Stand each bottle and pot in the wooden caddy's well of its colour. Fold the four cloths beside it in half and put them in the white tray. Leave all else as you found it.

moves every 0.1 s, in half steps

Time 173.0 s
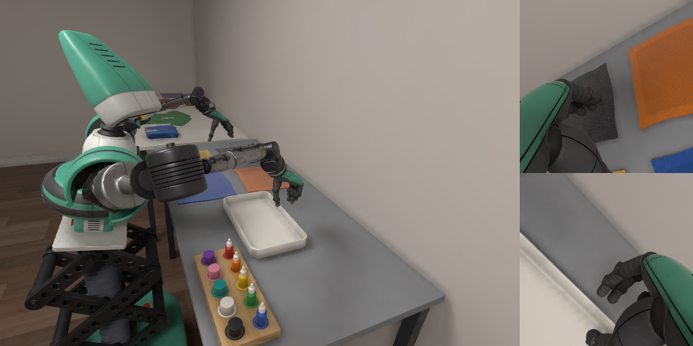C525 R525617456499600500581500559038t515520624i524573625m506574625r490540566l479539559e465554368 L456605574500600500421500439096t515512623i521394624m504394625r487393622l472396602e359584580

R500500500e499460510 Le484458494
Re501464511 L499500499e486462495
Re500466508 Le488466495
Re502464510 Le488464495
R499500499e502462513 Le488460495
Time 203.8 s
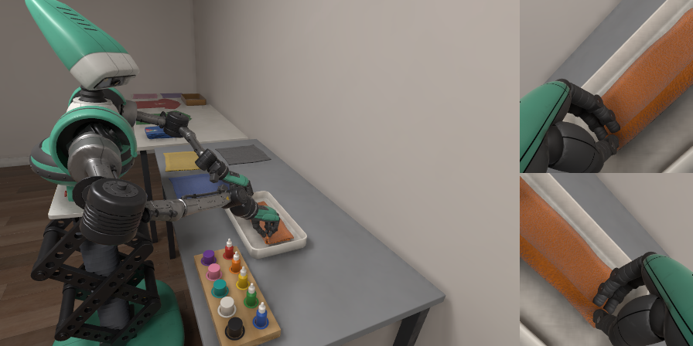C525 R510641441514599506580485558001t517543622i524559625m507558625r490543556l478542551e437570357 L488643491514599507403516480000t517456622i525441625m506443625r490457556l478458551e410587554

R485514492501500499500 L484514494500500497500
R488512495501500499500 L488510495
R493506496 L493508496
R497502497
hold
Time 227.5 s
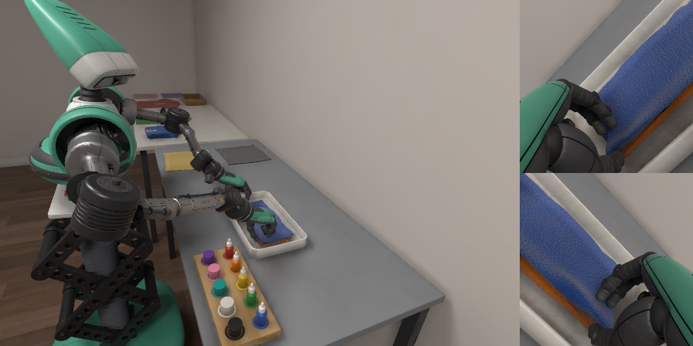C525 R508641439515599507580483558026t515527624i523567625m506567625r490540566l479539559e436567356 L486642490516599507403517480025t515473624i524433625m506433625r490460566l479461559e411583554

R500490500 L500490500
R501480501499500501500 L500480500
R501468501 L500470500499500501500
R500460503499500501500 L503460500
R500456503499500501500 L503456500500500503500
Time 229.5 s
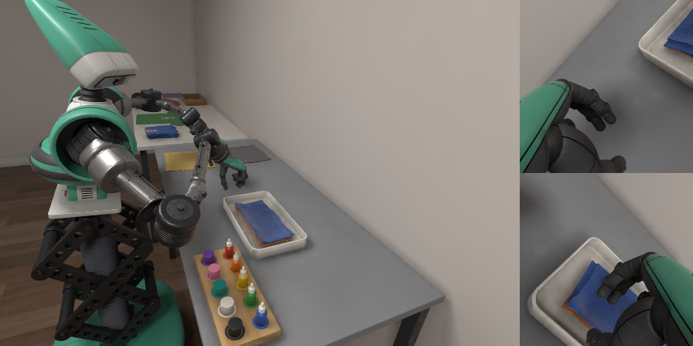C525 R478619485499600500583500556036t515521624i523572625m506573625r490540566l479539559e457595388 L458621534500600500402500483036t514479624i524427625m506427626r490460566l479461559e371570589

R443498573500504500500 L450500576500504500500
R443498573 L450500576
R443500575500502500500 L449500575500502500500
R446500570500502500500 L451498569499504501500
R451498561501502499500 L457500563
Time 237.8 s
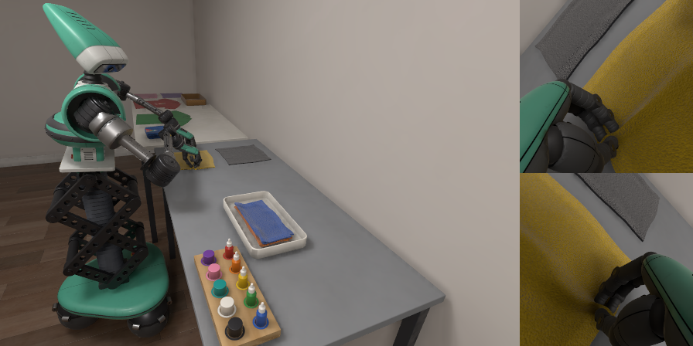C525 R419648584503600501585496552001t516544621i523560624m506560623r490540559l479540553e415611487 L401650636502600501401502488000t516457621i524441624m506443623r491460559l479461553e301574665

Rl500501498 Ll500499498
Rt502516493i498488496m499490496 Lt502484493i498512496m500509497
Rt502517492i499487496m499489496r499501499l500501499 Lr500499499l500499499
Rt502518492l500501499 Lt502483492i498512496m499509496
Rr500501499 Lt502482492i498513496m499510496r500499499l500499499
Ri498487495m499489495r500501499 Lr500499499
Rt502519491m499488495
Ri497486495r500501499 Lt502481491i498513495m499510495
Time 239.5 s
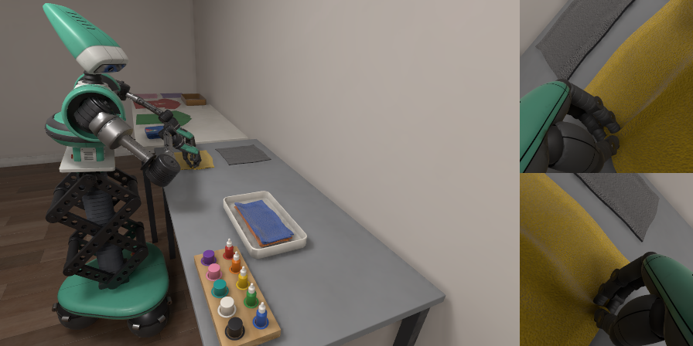C525 R418648584503600501585497552000t516544622i523559625m505558624r490543556l478542551e415611487 L401649636502600501401502488000t517456622i524442625m505446624r490457556l478459551e301574665

R501480499t502520490 L500480500i497514495
R501474499499502501500 L501474501
R504470498 L504472501t501479491
R506466500499500501500 L504468501t501479490i497514494
R506462500 L504462501m501511495
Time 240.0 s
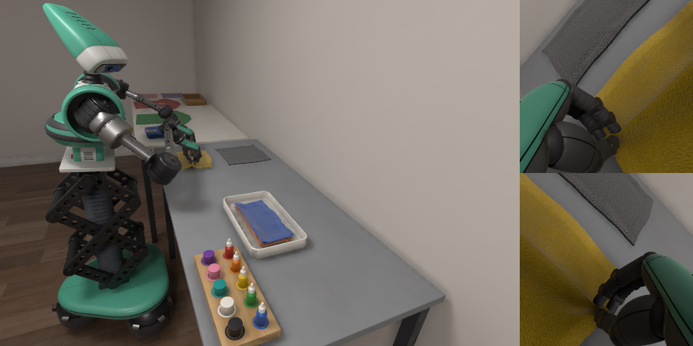C525 R419641584502600500586498551000t516544622i524559625m506557624r490543556l478542551e417609488 L401643636501600501401502488000t517456622i524443626m505446624r490457556l478459551e300573665

R507458501 L506458500499502501500
R507454501499500501500e515482511 L507456501t501479490i496515494
R507454501e516480512 L507456501
R509454502 L509454502
R510454501 L507454501500498503500
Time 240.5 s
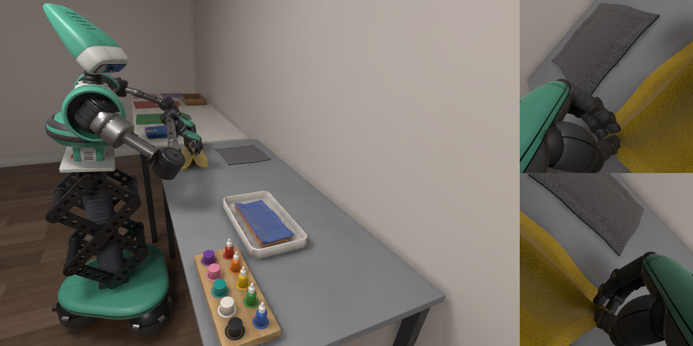C525 R421629584501600500586499551000t516544622i524559625m506557624r490543556l478542551e420605491 L403631636501600500401501488000t518456622i524443626m507446624r490457556l478459551e300570665

R513452501500498503500 L510452501
R516452501 L511452499e511484502
R520452502500498500500 L513452501500498500500
R520454502499496499500 L513452501500496500500
R520454502500496500500 L513452501500496500500
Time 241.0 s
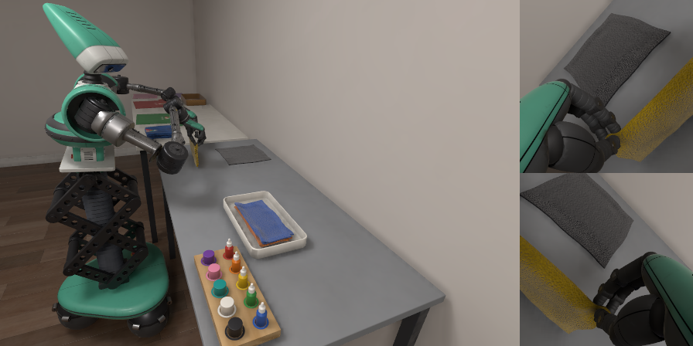C525 R425617585500600500585500553000t516544622i524559625m506557624r490543556l478542551e423600494 L406618636500600500401500486000t518456622i524443626m507446624r490457556l478459551e303567666

R520456502500496500500 L513454501501496501500
R518460500 L513460498501496501500
R514468499500498500500 L510470498
R508478500 L506478500
R503488500 L501488501
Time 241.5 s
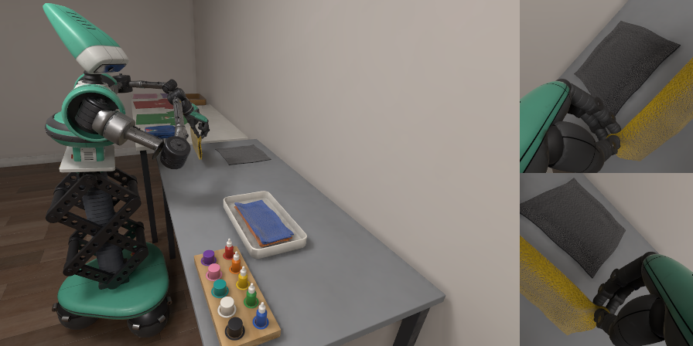C525 R429607585500600500583500555000t516544622i524559625m506557624r490543556l478542551e425596496 L409609636499600500401499484000t518456622i524443626m507446625r490457556l478459551e306565666

hold
L500498500
R501500499
hold
hold
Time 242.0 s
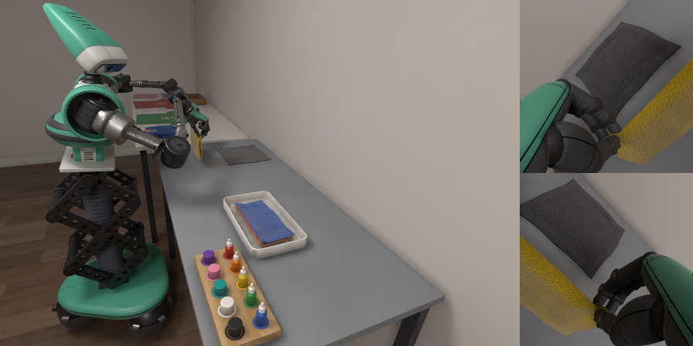C525 R429607585500600500583500555000t516544622i524559625m506557624r490543556l478542551e425596496 L409608636499600500401500484000t518456622i524443626m507446625r490457556l478459551e307565666

hold
hold
hold
hold
hold
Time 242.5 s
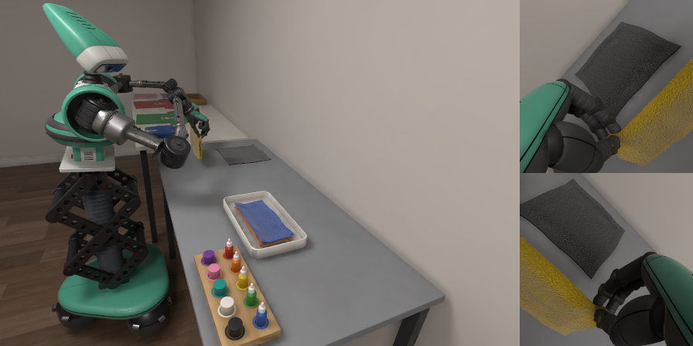C525 R429607585500600500583500555000t516544622i524559625m506557624r490543556l478542551e425596496 L409608636500600500401500484000t518456622i524443626m507446625r490457556l478459551e307565666

hold
hold
hold
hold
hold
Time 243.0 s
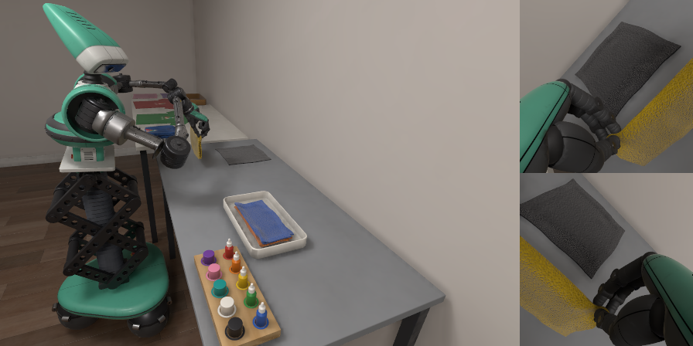C525 R429607585500600500583500555000t516544622i524559625m506557624r490543556l478542551e425596496 L409608636500600500401500484000t518456622i524443626m507446625r490457556l478459551e307565666

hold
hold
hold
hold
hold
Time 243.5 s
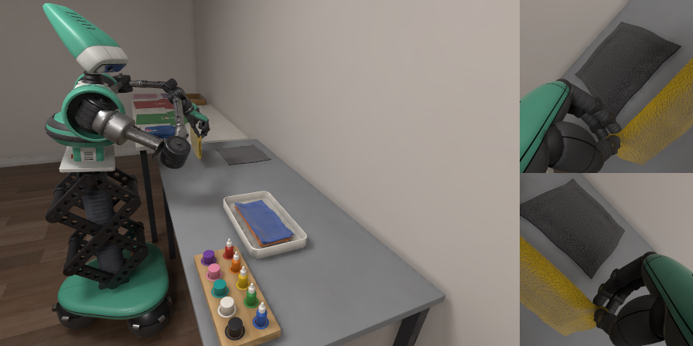C525 R429607585500600500583500555000t516544622i524559625m506557624r490543556l478542551e425596496 L409608636500600500401500484000t518456622i524443626m507446625r490457556l478459551e307565666

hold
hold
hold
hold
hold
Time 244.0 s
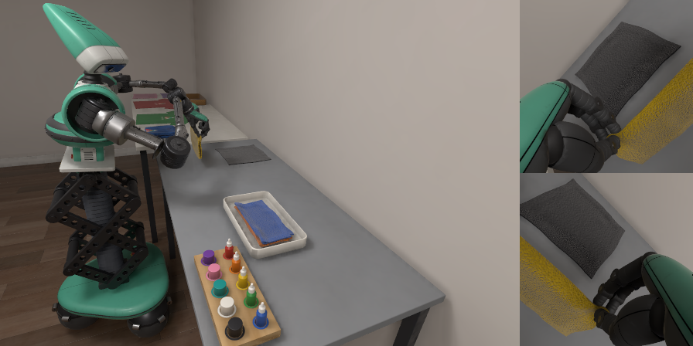C525 R429607585500600500583500555000t516544622i524559625m506557624r490543556l478542551e425596496 L409608636500600500401500484000t518456622i524443626m507446625r490457556l478459551e307565666

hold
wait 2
B500499500
B500493500
B501483500
B501472500
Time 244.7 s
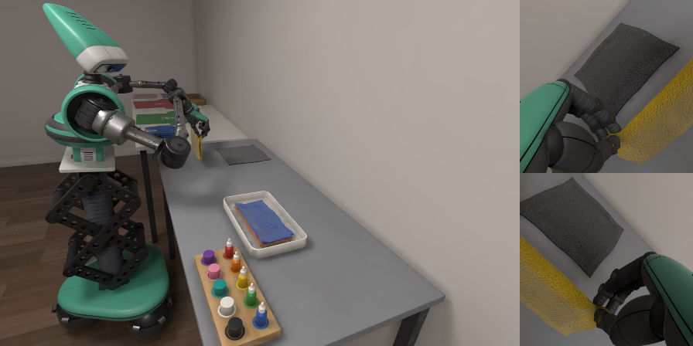C525 R430607583500600499583500555000t516544622i524559625m506557624r490543556l478542551e426596493 L410609634500600500401500484000t518456622i524443626m507446625r490457556l478459551e308565663

B502463500
B502455499
B502448499
B502442500
B503438500
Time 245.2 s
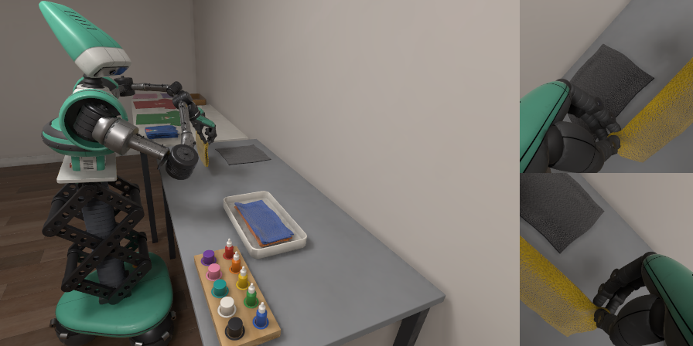C525 R443607560500600500583500555000t516544622i524559625m506557624r490543556l478542551e438596471 L422608612500600500401500484000t518456622i524443626m507446625r490457556l478459551e320565641

B503436499
B503435499
B502436500
B502439500
B502444499
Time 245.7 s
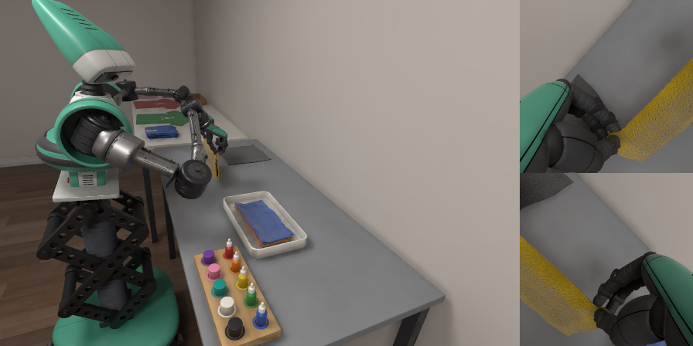C525 R459607530500600500583500555000t516544622i524559625m506557624r490543556l478542551e454596441 L438608581499600500401499484000t518456622i524443626m507446625r490457556l478459551e336565612

B502450499
B502458500
B502467500
B501476500
B500486500
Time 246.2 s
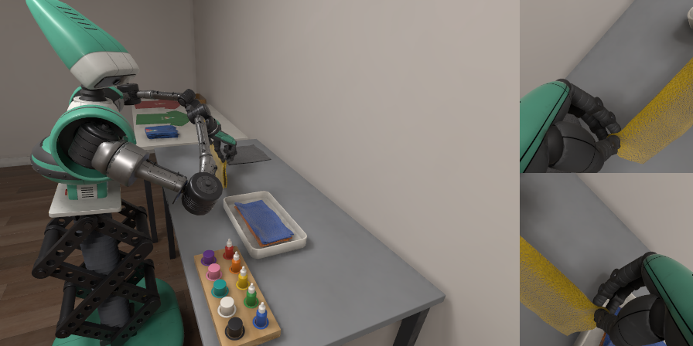C525 R469607511500600500584500555000t516544622i524559625m506557624r490543556l478542551e463596422 L448608563499600500401499484000t518456622i524443626m507446625r490457556l478459551e346565594

hold
hold
hold
hold
hold
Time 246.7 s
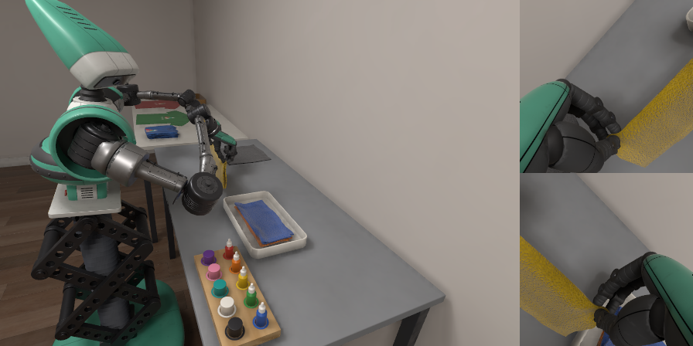C525 R469607511500600500584500555000t516544622i524559625m506557624r490543556l478542551e464596421 L448608562500600500401500484000t518456622i524443626m507446625r490457556l478459551e346565592

hold
hold
hold
hold
hold
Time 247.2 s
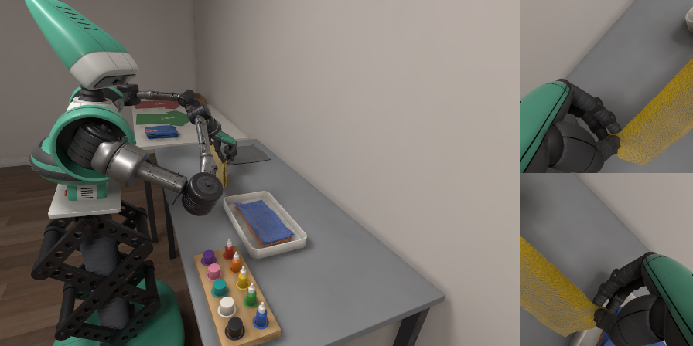C525 R469607511500600500584500555000t516544622i524559625m506557624r490543556l478542551e464596421 L448608562500600500401500484000t518456622i524443626m507446625r490457556l478459551e346565592

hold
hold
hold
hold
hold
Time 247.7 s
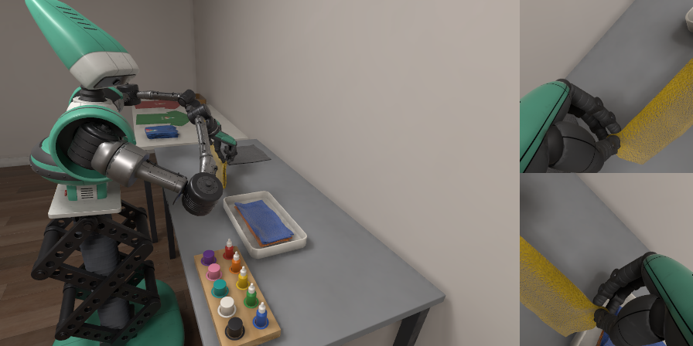C525 R469607511500600500584500555000t516544622i524559625m506557624r490543556l478542551e464596421 L448608562500600500401500484000t518456622i524443626m507446625r490457556l478459551e346565592

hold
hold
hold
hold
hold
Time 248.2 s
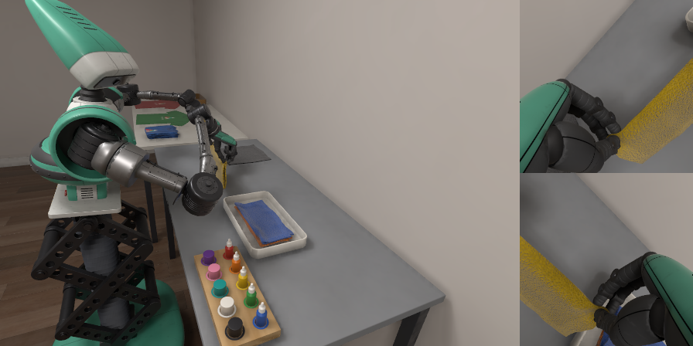C525 R469607510500600500584500555000t516544622i524559625m506557624r490543556l478542551e464596421 L448608562500600500401500484000t518456622i524443626m507446625r490457556l478459551e346565592

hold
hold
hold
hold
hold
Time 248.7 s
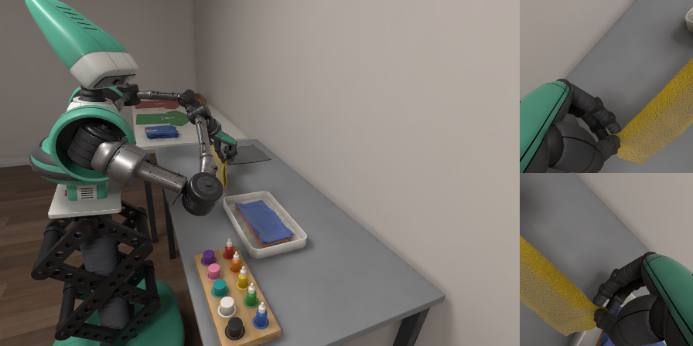C525 R469607510500600500584500555000t516544622i524559625m506557624r490543556l478542551e464596421 L449608562500600500401500484000t518456622i524443626m507446625r490457556l478459551e346565592

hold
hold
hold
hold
R507498493 L507498493
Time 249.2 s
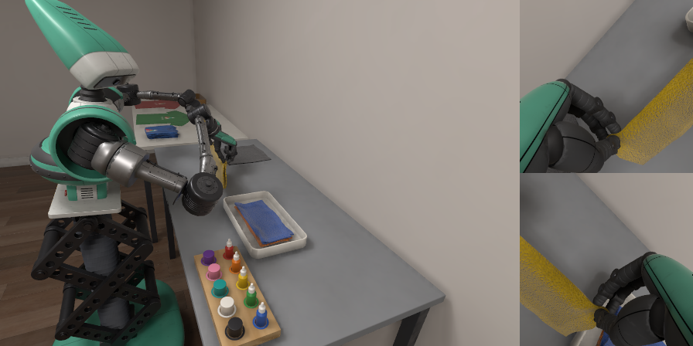C525 R469607510500600500584500555000t516544622i524559625m506557624r490543556l478542551e464596421 L449608562500600500401500484000t518457622i524443626m507446625r490457556l478459551e346565592

R516496485500498500500 L515496484500498500500
R532496473 L528494469
R545494462500496500500 L540494458500496500500
R553492453500496500500 L547492451500494500500
R554492452500496500500 L551492449501494499500
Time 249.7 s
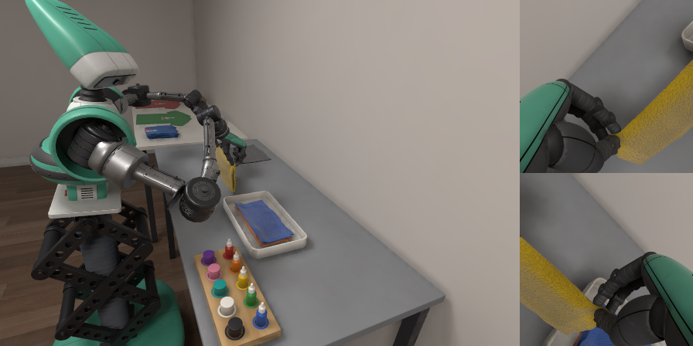C525 R480605502500600500582500557000t516544622i524559625m506557624r490543556l478542551e464595412 L458607552499600500402499481000t518457622i524443626m507446625r490457556l478459551e359566592

R557494451500496500500 L552494447
R558496450 L555496447e578494479
R559498448 L556496446
R561498447 L558496447
R562498446 L559498446
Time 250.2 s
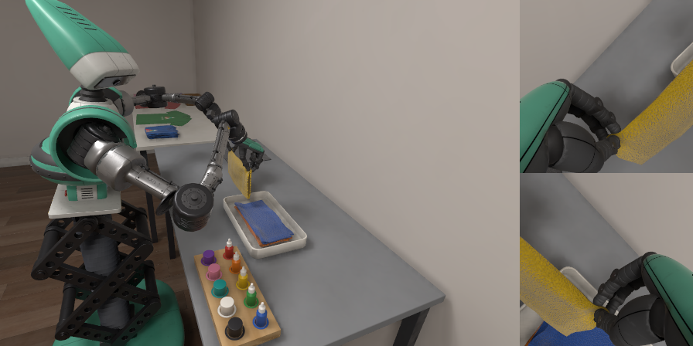C525 R496605488500600500581500558000t516544622i524559625m506557624r490543556l478542551e462593399 L474606539499600500402500480000t518457622i524443626m507446625r490457556l478459551e380565586

R559498446 L559498446
R559498446 L561498447
R561498447e489482464 L559498448e563494454
R562500446 L559498448e560492451
R561498447 L561498447e557494449
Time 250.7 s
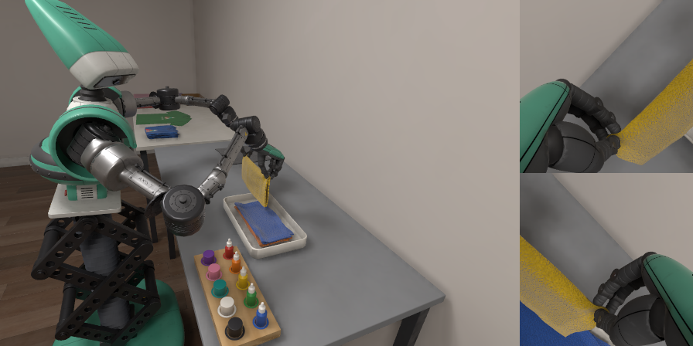C525 R512604474500600500581500558000t516544622i524559625m506557624r490543556l478542551e460589389 L490606525499600500402499480000t518457622i524443626m507446625r490457556l478459551e398564575

R559502446 L559500446e555498444
R561500447 L558500447e549498442
R557500449 L555500450e545498441
R553500453 L553502453e538500443
R546504458 L547506459e531502447
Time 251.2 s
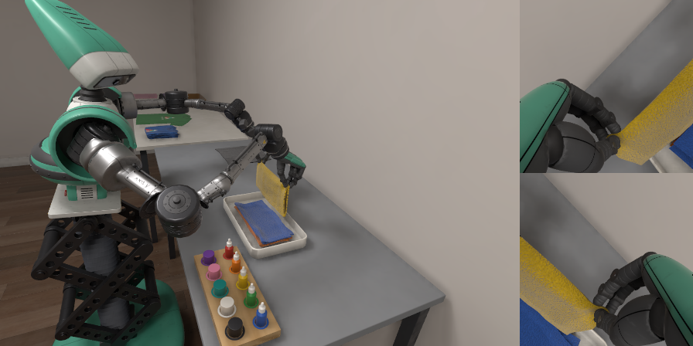C525 R528605461500600500581500558000t516544622i524559625m506557624r490543556l478542551e459587385 L506606511499600500402499480000t518457622i524443626m507446625r490457556l478459551e412564559

R542506462 L539508465
R535512467 L532510470
R528514472 L528512474
R520518478 L520518480
R512520484 L512522487
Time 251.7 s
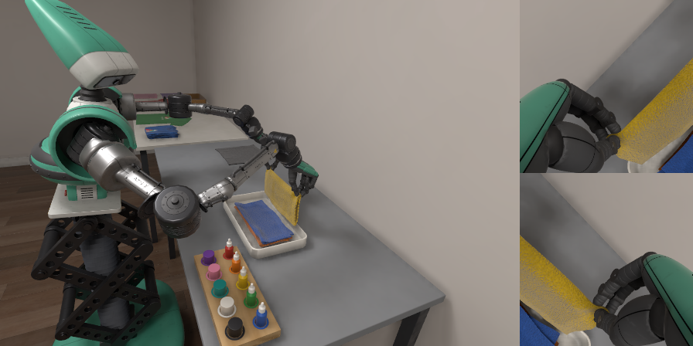C525 R535608454500600500581500558000t516544622i524559625m506557624r490543556l478542551e458587384 L513610505499600500402499480000t518457622i524443626m507446625r490457556l478459551e418565548

R502522489 L502522491
R495522493 L495522493500500497500
R487522494501500499500 L485522492
R481520491501500496500 L480522493500500497500
R478518488501500496500 L477518493501500496500
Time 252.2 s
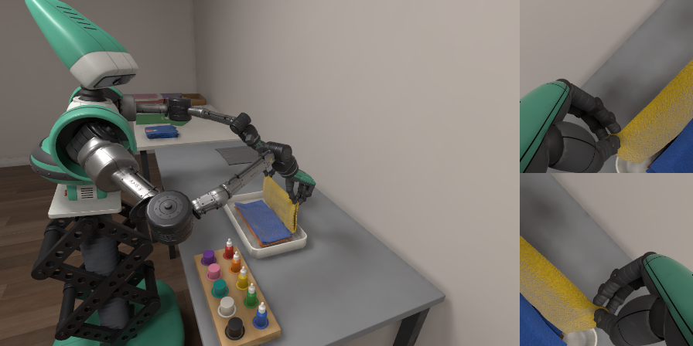C525 R533615452502600501581498558000t516544622i524559625m506557624r490543556l478542551e455588380 L511616502502600501402502480000t518457622i524443626m507446625r490457556l478459551e417568548

R475518489 L475518489501500496500
R475518489503500497500 L475518489503498497500e494502513
R475518489 L474520490503500497500
R474520487501500496500 L474518490501500496500
R474518487503500494500 L474520490501500496500
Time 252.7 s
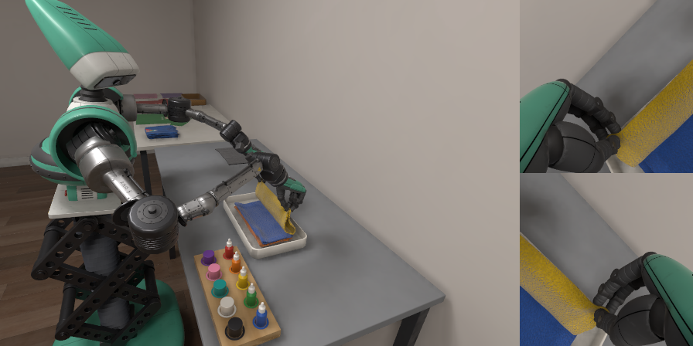C525 R527620449506600502581494558000t516544622i524559625m506557624r490543556l478542551e449587372 L505621499506600502402506479000t518456622i524443626m507446625r490457556l478459551e416570552

R474520487 L474520490501500496500
R474520487503500497500 L474520487501500496500t501478490
R475520489501500496500 L475520489503500497500
R475520489501500496500 L475520489503500497500m498512494
R477520490503498497500 L477520490501500496500
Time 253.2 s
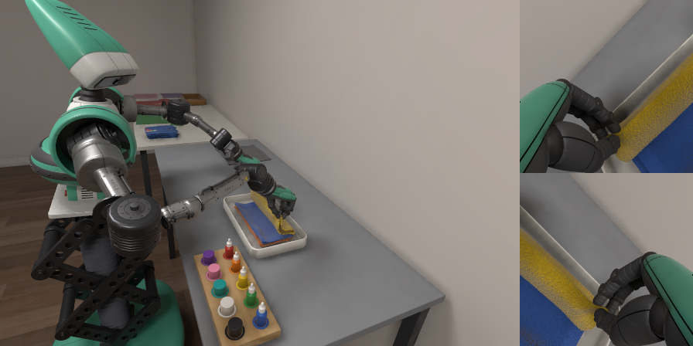C525 R521625446510599504581490558000t516544622i524559625m506557624r490543556l478542551e443582364 L498627496510599504403510480000t518456623i524442626m506445625r490457556l478459551e414573554

R478518488503498497500 L477520490t501478489i496517493
R480518490 L478518491501500499500t501478489e497502503
R480518490500500497500 L478518491501500499500
R478520488501500496500 L480518493503500497500
R478520488 L478520491
